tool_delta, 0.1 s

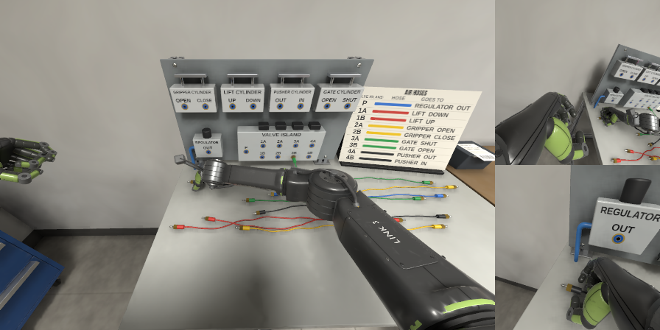R -197 492 473, -51 86 4, 4 -2 100, 15, tips 17 26 106, 17 68 108, 6 43 74, -10 40 66, -21 39 60. L -435 255 292, 77 62 15, 19 1 -98, 15, tips 17 -25 107, 17 -68 108, 6 -44 74, -10 -40 66, -21 -39 60. Base. Camera 1343, 0 65 76, 100 0 0

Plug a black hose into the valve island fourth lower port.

R497500505t499500500i500501500m500501499l499500499 L500500500500500500501t500500500i499500500m500500500l500500500 B500500500
